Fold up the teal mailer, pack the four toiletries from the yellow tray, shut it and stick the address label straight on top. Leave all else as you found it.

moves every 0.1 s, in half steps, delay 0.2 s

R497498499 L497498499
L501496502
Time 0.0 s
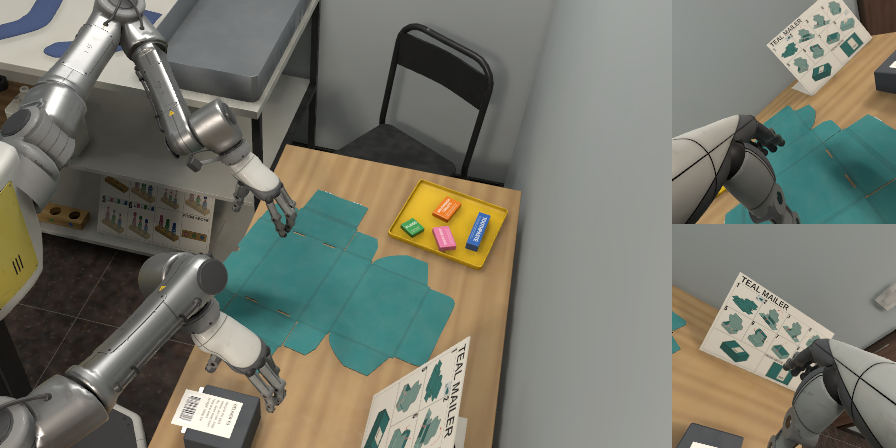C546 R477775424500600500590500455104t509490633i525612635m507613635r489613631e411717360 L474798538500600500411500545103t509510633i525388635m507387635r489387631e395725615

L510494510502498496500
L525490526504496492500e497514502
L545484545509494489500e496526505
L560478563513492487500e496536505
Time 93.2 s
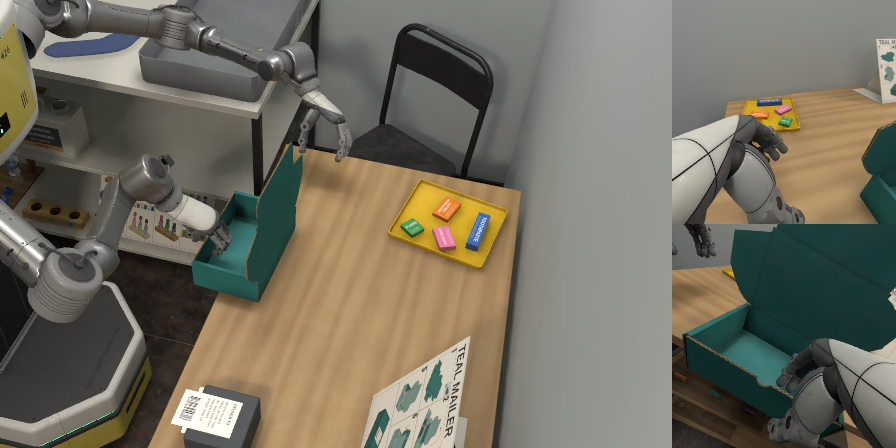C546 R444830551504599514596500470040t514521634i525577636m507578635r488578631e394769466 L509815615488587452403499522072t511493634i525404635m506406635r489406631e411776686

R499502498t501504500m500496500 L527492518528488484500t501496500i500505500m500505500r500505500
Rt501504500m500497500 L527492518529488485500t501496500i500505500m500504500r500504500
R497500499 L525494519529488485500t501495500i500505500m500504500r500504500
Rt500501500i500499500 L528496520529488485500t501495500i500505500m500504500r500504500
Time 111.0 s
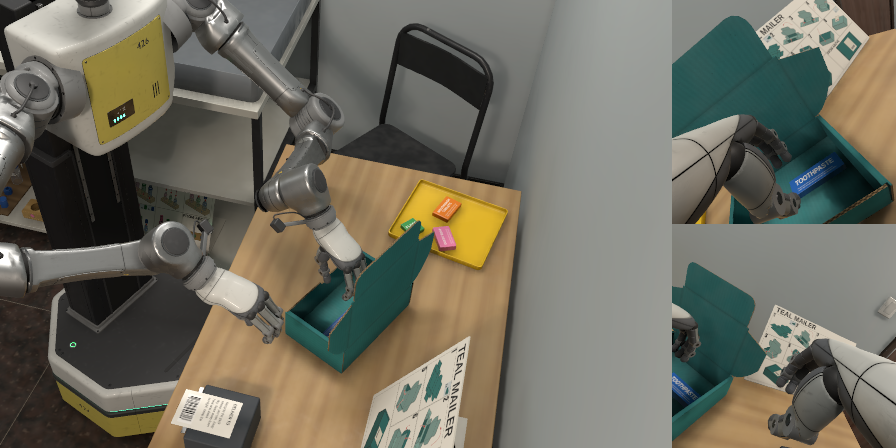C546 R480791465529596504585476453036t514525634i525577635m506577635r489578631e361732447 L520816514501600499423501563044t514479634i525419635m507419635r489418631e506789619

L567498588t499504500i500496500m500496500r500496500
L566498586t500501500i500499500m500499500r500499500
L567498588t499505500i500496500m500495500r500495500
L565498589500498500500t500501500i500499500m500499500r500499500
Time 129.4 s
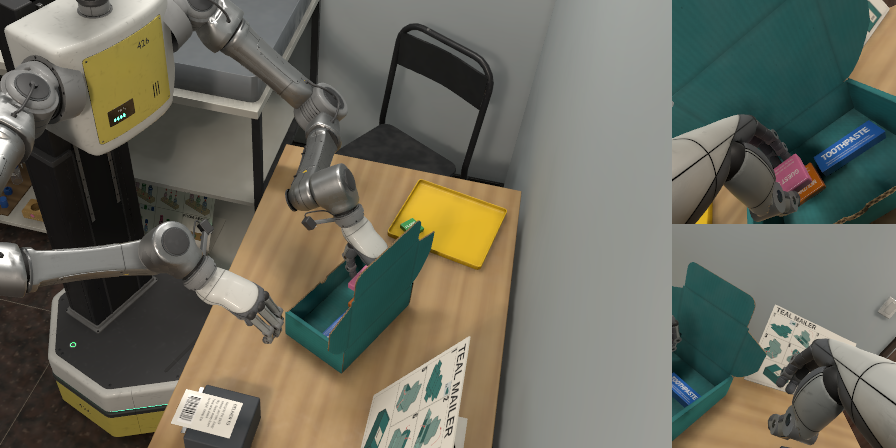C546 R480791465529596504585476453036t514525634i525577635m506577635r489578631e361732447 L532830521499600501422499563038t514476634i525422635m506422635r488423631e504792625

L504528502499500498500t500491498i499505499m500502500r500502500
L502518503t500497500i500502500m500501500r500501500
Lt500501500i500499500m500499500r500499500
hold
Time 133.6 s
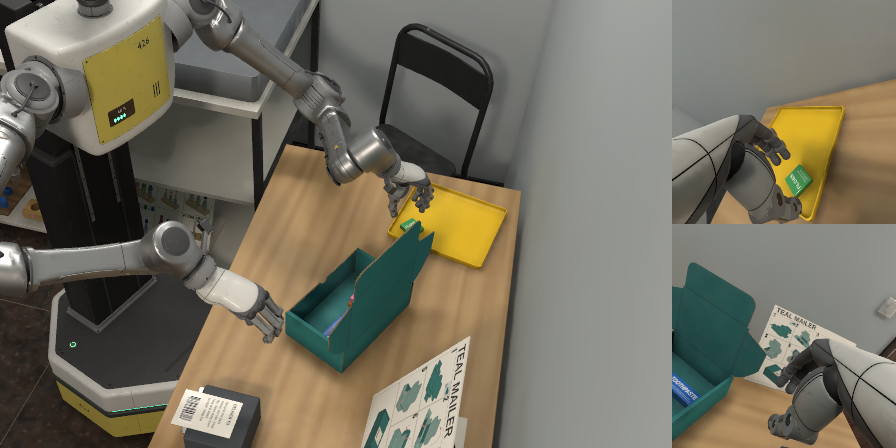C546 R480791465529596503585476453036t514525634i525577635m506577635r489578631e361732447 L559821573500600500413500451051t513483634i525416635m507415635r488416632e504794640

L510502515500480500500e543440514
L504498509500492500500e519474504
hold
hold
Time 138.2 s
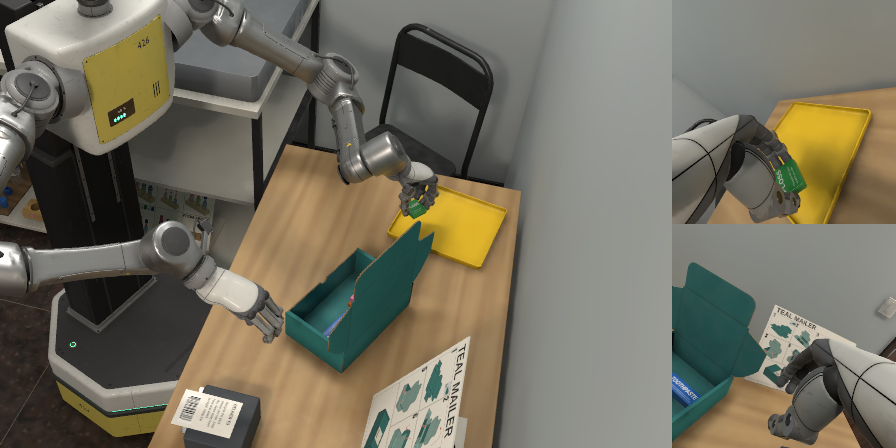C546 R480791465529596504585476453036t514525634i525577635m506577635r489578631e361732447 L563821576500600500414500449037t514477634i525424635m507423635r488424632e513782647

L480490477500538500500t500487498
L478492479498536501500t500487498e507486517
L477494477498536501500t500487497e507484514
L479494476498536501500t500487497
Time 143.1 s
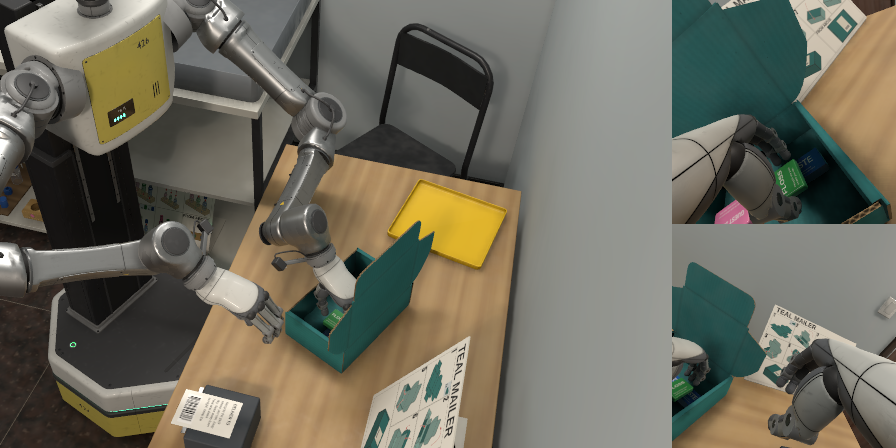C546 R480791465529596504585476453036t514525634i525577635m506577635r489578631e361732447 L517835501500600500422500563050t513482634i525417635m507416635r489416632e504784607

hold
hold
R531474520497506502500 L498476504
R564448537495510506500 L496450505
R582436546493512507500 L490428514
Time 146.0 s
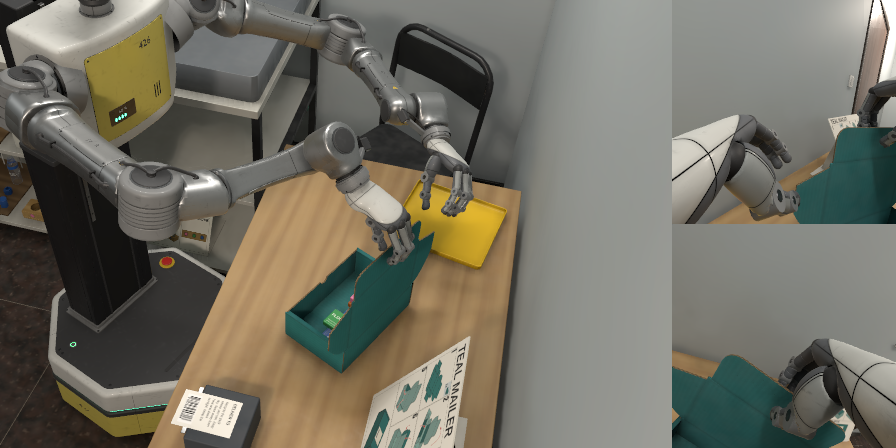C546 R540776499513598489577483438020t516533634i525569635m506570635r489571631e434725476 L568787541473565429427534559038t514476634i524422635m507422635r489420632e516768667

Ri500493499m500495500r500495500
Rt501505500i500493500m500495500r500495500
Rt501506500i500494500m500494500r500495500
Rt501505500i500495500m500495500r500495500
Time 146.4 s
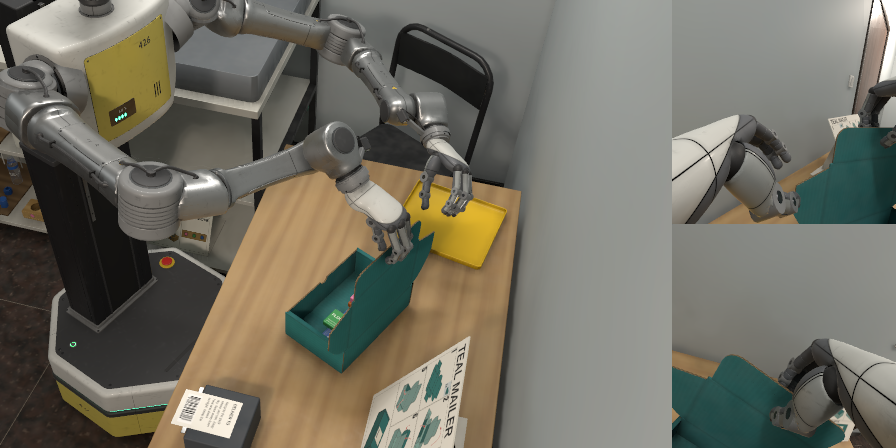C546 R540776499513598489577483438015t516535635i525564635m506567636r489566631e434725476 L568787541473565429427534559039t514477634i524421635m507422635r489420632e516768667

Rt501505500i500493500m500494500r500495500
Rt501505500m500494500r500495500
R496498501499500498500t501505500m500494500r500495500
R487502506489500488500t500503499i499495498m500499499r500494500
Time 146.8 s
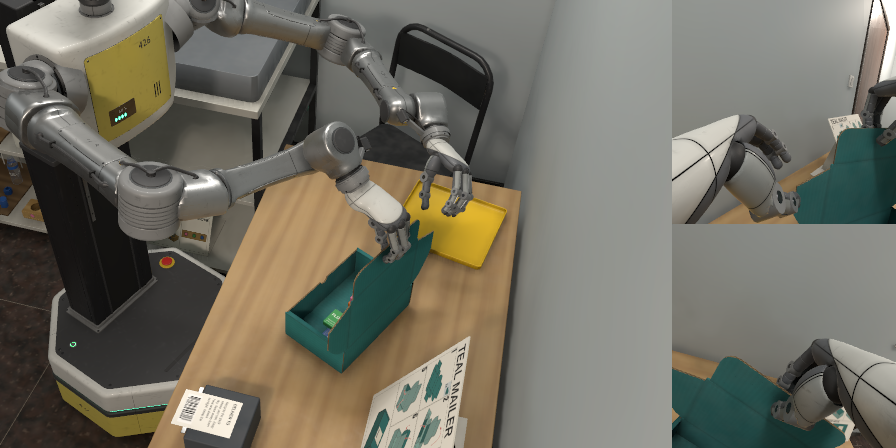C546 R540775499513598489577483438003t517541635i525558636m506560636r489560632e434725476 L568787541473565429427534559039t514477634i524421635m507422635r489420632e516768667

R477508513480500477500t501510496i498492497m500499498r500493500e490516490
R474512518478500474500t502517493i498490495m500498497r500497498
R475512517478500471500t502518493i498490496m500497498r500495498
R477516516478500471500t502517494r500494497
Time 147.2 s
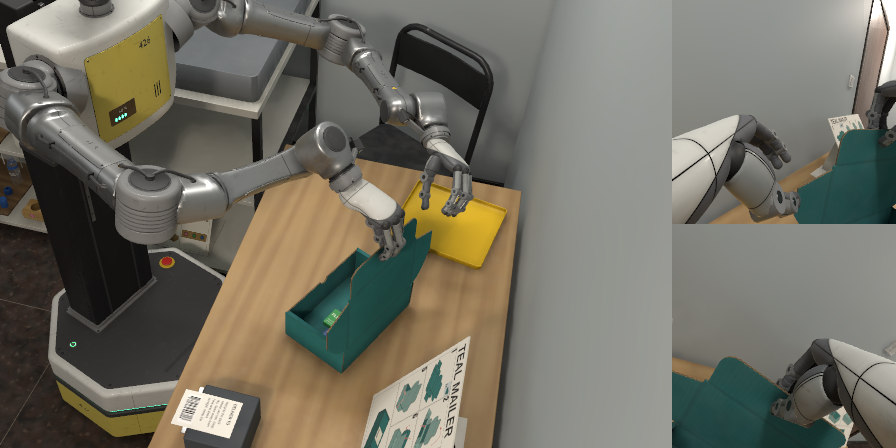C546 R538776501524595480574468441000t517541635i525556636m506558635r489556633e433727474 L568787541473565429427534559039t514477634i524421635m507422635r489420632e516769667

R480518514476500472500t501516494i497489496r500495498
R482522512476502472500t501516494r500494497e506540508
R485526510476502472500t501516494e507536510
R484530508476500472500t501515494i497488495
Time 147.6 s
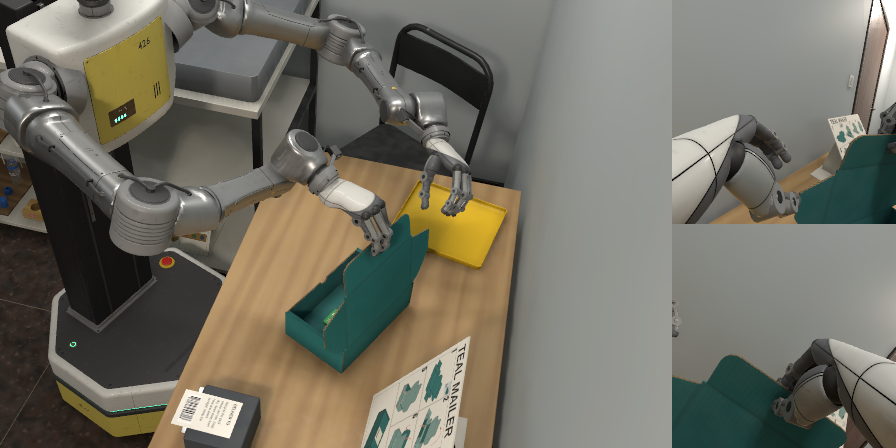C546 R534777504543583465565444448000t517543634i525557636m507558635r488558633e432734474 L567787541473565429427534559039t514477634i524421635m507422635r489420632e516768667

R486532507476500472500t501515494r501495498
R489534505476500472500t501515494
R491536504476500472500t501514495e512546521
R492538503478500471500t501513495m499495498e515544526
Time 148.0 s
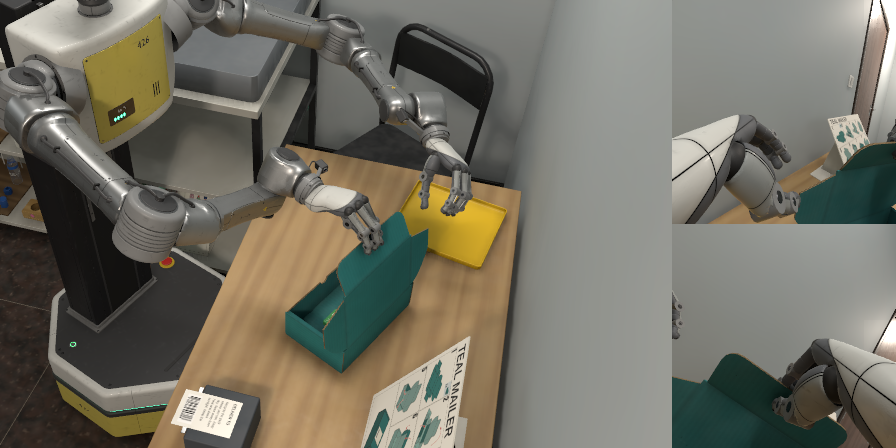C546 R531779506559565452551424459000t518545633i525558636m507559635r489559633e434742476 L567787541473565429427534559039t514477634i524421635m507422635r489420632e516769667

R494536502478500471500t501513495
R492534503476502472500t501514495
R492532503476502472500t501514495m500495498
R496534501478500471500t501514495
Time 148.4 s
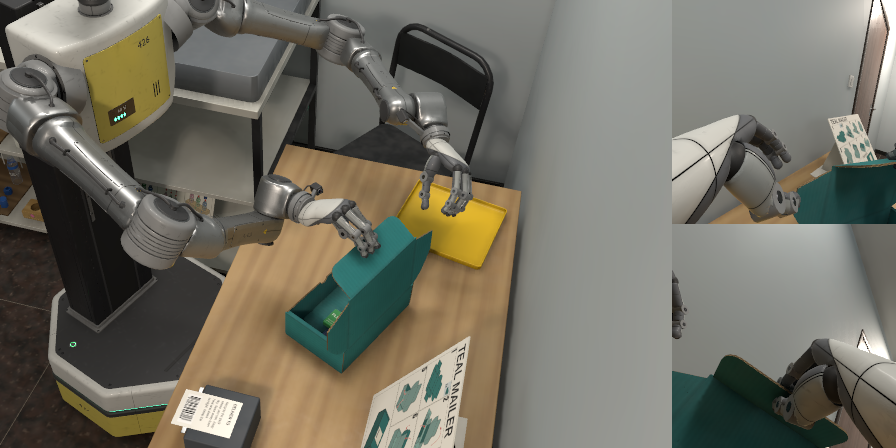C546 R530784507571542443533409474000t518545633i525559636m506559635r489559633e436751481 L568787541473565429427534559039t514477634i524421635m507422635r489420632e516769667

R499540498479500473500t501515494r500495498e498572533
R501546497478500474500t501515494i498487495e490586536
R501544494480500477500t501516494e491580537
R497510499497500495500t502516494r500496498e485536506
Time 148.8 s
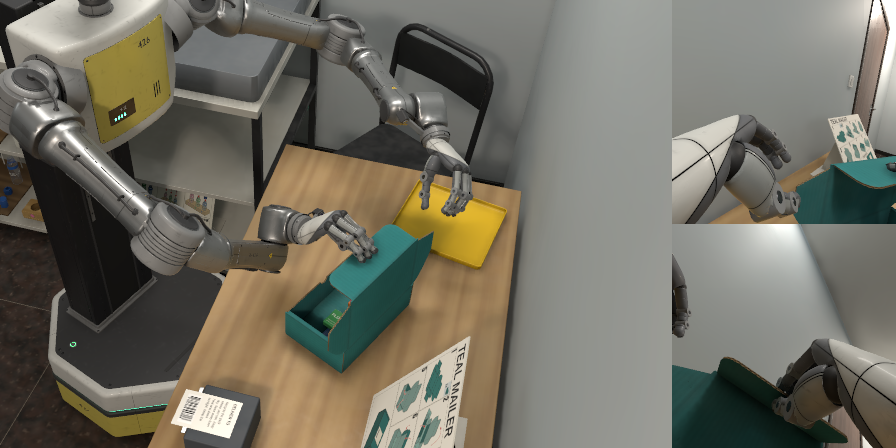C546 R530790507577517438513401489000t517544634i525558636m506559635r489558633e436765488 L568787541473565429427534559039t514477634i524421635m507422635r489420632e516768667

R492472503514500517500t501512496i498490497m500497499r500497499e477496470
R494458502522500526500t500504499i499497499m500499500r500499500
R496460498522500526500t500501500i500501500m500501500r500501500
R501466497519500524500t500500499
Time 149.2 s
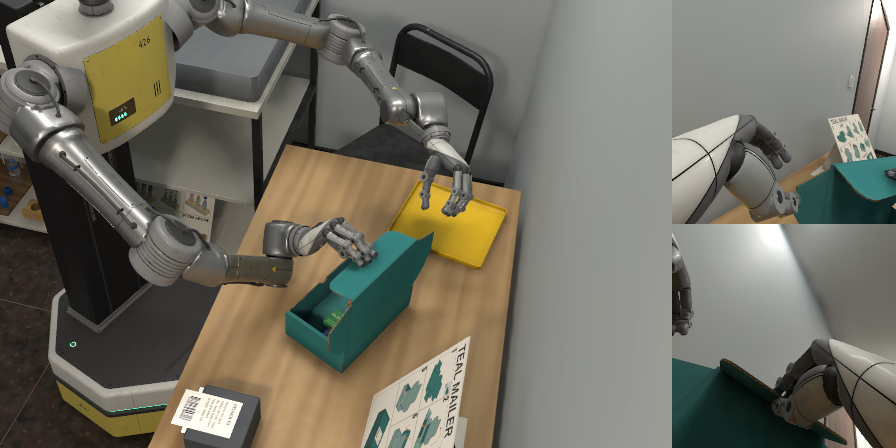C546 R530789507576517438513401489000t517543634i525558637m506559635r489558632e433767485 L568787541473565429427534559039t514477634i524421635m507422635r489420632e516768667

R501472497516500520500t500501500m500499500r500499500
R499480498512500514500m500499500r500499500
R496488501507498507500t500499500i500501500m500502500r500501500
R496492501505500504500t499495499i500506499m500506499r500506500
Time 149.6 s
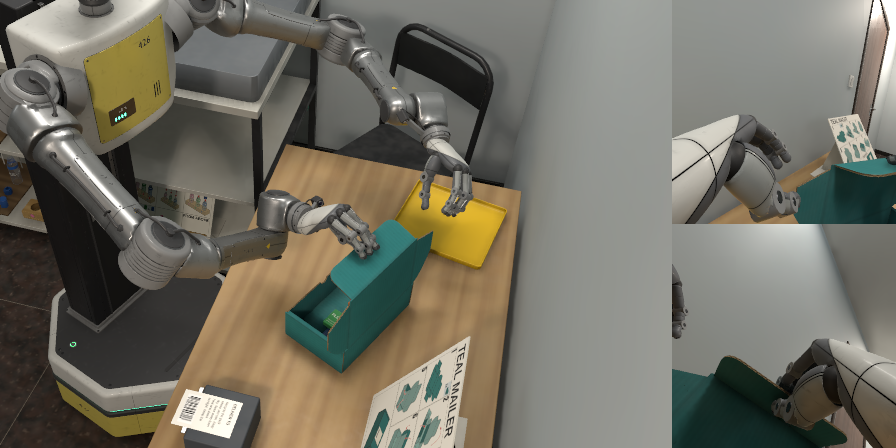C546 R530784507572538442529407476002t517542634i526560637m507560635r489559633e431761480 L568787541473565429427534559039t514477634i524421635m507422635r489420632e516768667

R494492502505500504500t500498499i499502499m500502499r500503499
R488486508505500507500t499496500i499504500m500503500r500504499e502488496
R480480514506500508500t499497500i500504500m500502500r500503499e500484493
R466472521508498509500t499493501i500506500m500506501r500507499e494484487
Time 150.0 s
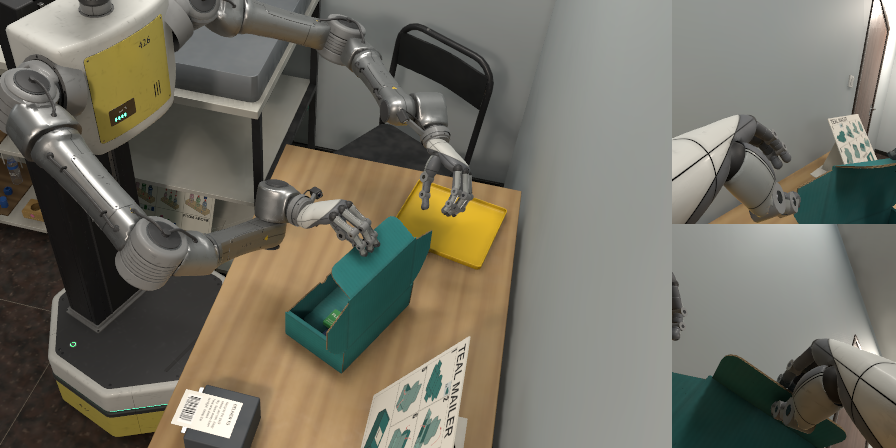C546 R530783508570543443534410473008t517539633i525563636m507563635r489563632e430760479 L568787541473565429427534559039t514477634i524421635m507422635r489420632e516768667

R453464523512496511500t499497500i500502499m500502500r500502500e485482479
R448468502517490515500t499495500i500503499m500504500r500504500e461478457
R449480474521482517500t500498500i500501500m500502500r500501500e436470437
R452490455522478514500t499494500i500505500m500505500r500505500e413466426
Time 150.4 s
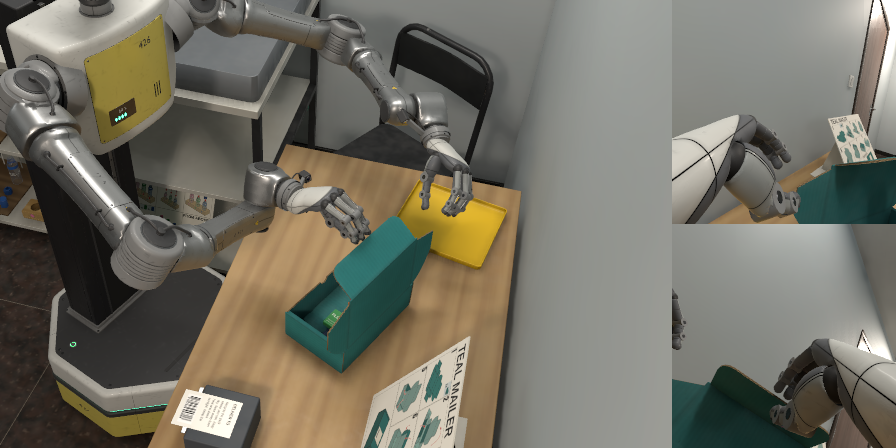C546 R522777512568553449542415467017t516534634i525567635m507567635r489568632e426756473 L568787541473565429427534559039t514477634i524421635m507422635r489420632e516768667

R457494447523476513500t499492500i500507500m500507500r500507500e403464428
R460496445525474512500t499492500i500508500m500508500r500508500e397456434 L497498499
R460498445523474513500t500499500i500501500m500501500r500501500e393454442
R460496445523474513500t500499500i500502500m500501500r500502500e394456454
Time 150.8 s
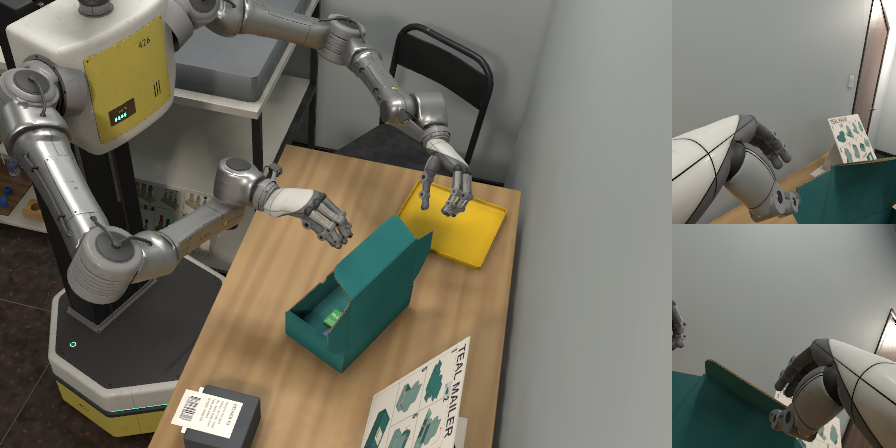C546 R513776503567568471557427462031t515527634i525574635m507574635r489574632e407747458 L568787541473565429427534559039t514477634i524421635m507422635r489420632e516768667

R460496445523474513500t500499500i500502500m500502500r500502500e395454463
R460498445525474512500t500497500e399458472
R462500444525476512500i500502500e407462481
R466504439527478511500e419470487
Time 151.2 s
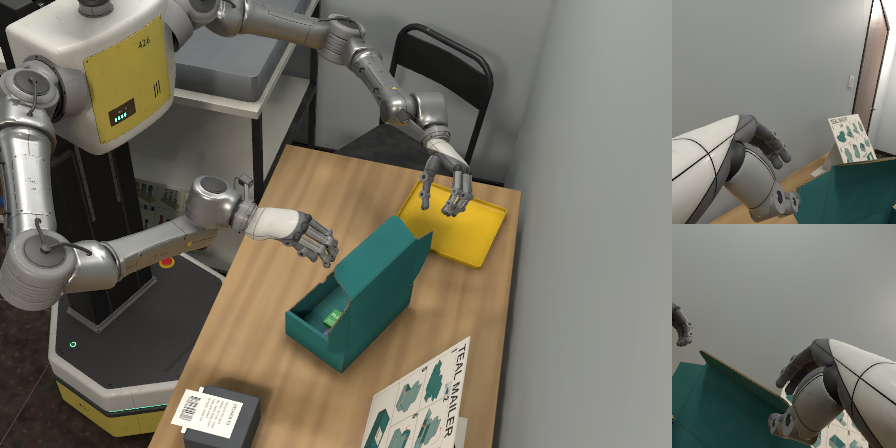C546 R505776493563577496571440463036t514525634i525577635m507577635r489578632e384737449 L568787541473565429427534559039t514477634i524421635m507422635r489420632e516768667

R471506435528480510500i500501500m500501500r500501500
R482514430533486506500
R492520428534494501500
R503528430534504496500
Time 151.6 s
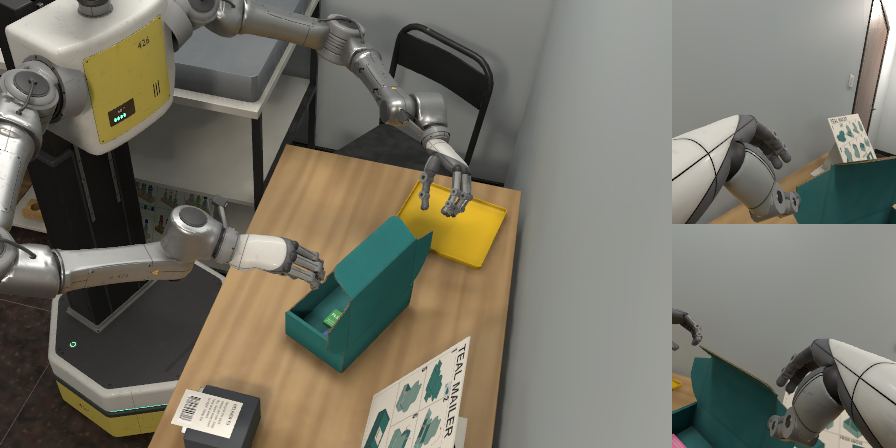C546 R498777480556580521581453464039t514523634i525578635m507579635r489579632e368733447 L568787541473565429427534559039t514477634i524421635m507422635r489420632e516769667

R515532437532512493500
R521536442530518491500
R520534448528518491500
R512520468518512495500
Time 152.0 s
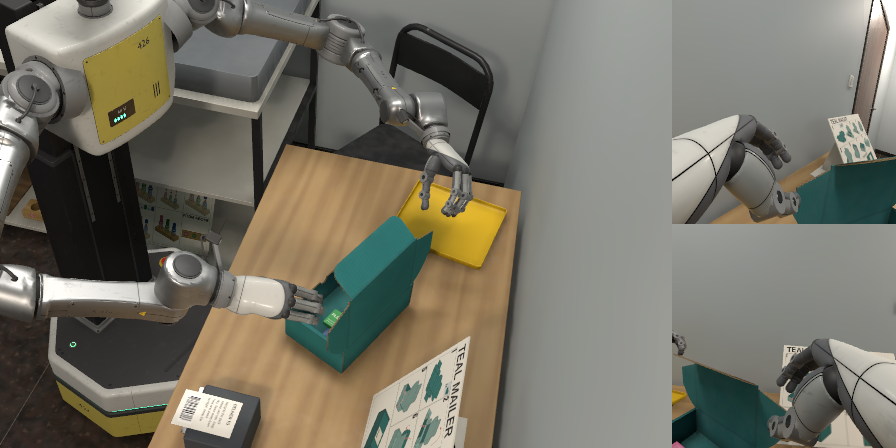C546 R500783466559572538578462450040t514523634i525579635m507579635r489579632e365748448 L568787541473565429427534559039t514477634i524421635m507422635r489420632e516769667

R503506491
hold
R498498504499502498500
hold
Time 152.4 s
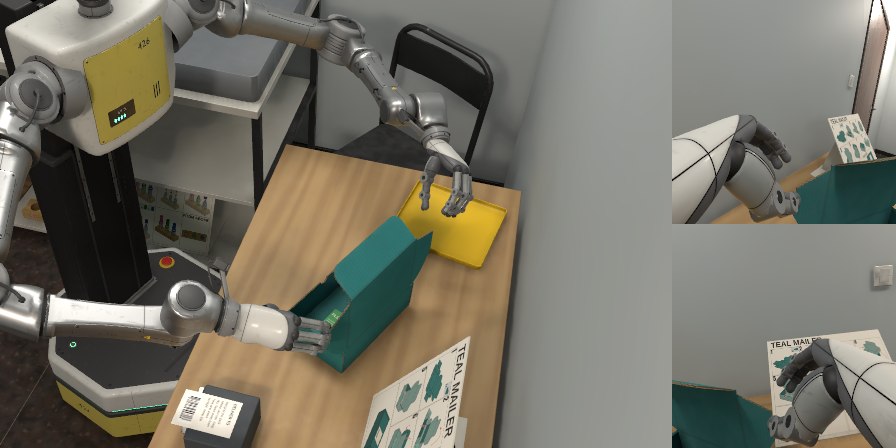C546 R503787461563565542574467441040t514523634i525579635m507579635r489579632e365754449 L568787541473565429427534559039t514477634i524421635m507422635r489420632e516769667

hold
hold
hold
hold
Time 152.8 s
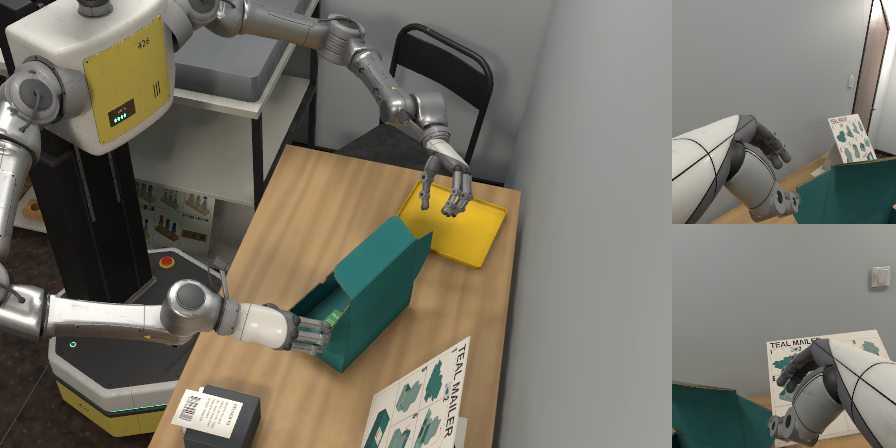C546 R503787461564565541573466441040t514523634i525579635m507579635r489579632e365755449 L568787541473565429427534559039t514477634i524421635m507422635r489420632e516769667

L496498501
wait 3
R512514514r500498500 L487512485498496501500r500502500
R525530526500502500500t500506500i500497500m500498500r500496500 L477528470497490502500t500494499i500502500m500501500r500504500
R532536529t500501500i500499500m500499500r500498500 L474538462495490503500t500499500i500501500r500502500
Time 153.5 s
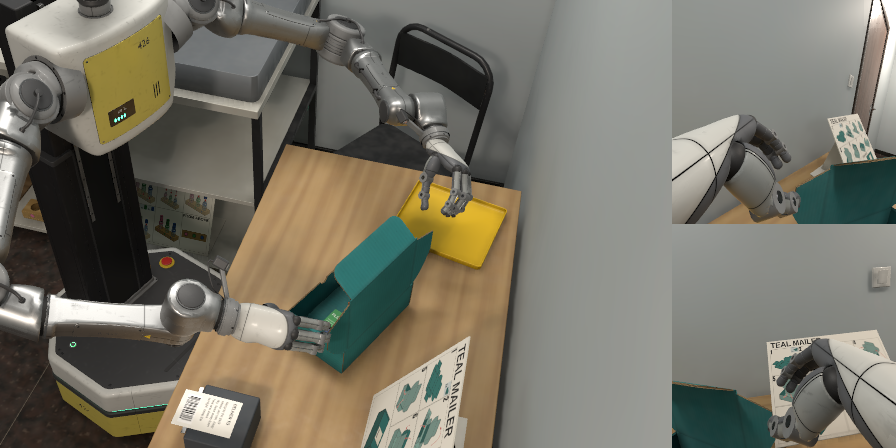C546 R503787461564565541573466441040t514523634i525579635m507579635r489579632e366756450 L567787541474565429427534559039t514477634i524421635m507422635r489420632e515770666

R530532526500502500500t501503500i500496500m500496500r500496500 L478534464497492502500t501496500i500504500m500504500r500504500
R522526521t500502500i500496500m500495500 L483526471498494501500i501504500m500505500r500504500
R517518518500502500500t501503500i500495500r500495500 L487518477t500497500r500505500
R515514512t501503500i500496500m500495500 L488516482t500497500i500504500m500504500
